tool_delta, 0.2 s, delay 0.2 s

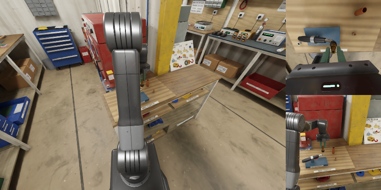R -6 466 662, 0 100 0, 84 0 54, 21. Camera 1524, 0 69 73, 100 0 0

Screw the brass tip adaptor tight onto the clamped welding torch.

R501500500500500405500
